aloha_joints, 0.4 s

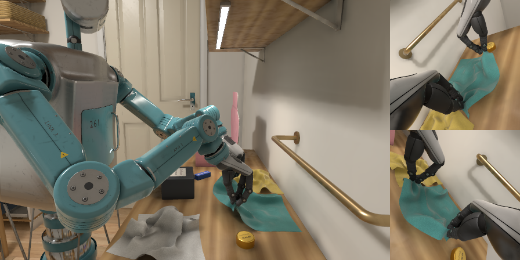R joints 52 24 -51 102 26 -79 37, 553 -94 77, 0 0 -100, 96 27 0, 0, tips 15 40 125, 22 52 126, 4 49 126. L joints 51 22 -47 98 32 -75 21, 556 75 76, 0 0 -100, -87 49 0, 0, tips 14 -36 125, 22 -49 125, 4 -47 125. Torso joints 261. Base. Camera 480 -686 378, -6 98 -19, 100 6 0
[0.891, 0.380, -0.828, 1.709, 0.565, -1.310, 0.365, 0.00, 0.014, -0.036, 0.125, 0.022, -0.049, 0.125, 0.004, -0.047, 0.125, 0.901, 0.426, -0.886, 1.776, 0.456, -1.381, 0.651, 0.00, 0.015, 0.040, 0.125, 0.022, 0.052, 0.126, 0.004, 0.049, 0.126, 0.261, 0.000, 0.000, 0.000]

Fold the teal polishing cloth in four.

[0.924, 0.403, -0.816, 1.858, 0.550, -1.467, 0.507, 0.00, 0.016, -0.050, 0.121, 0.020, -0.040, 0.122, 0.004, -0.044, 0.123, 0.934, 0.496, -0.836, 1.902, 0.573, -1.464, 0.602, 0.00, 0.016, 0.053, 0.121, 0.021, 0.045, 0.123, 0.004, 0.045, 0.124, 0.260, 0.000, 0.000, 0.000]
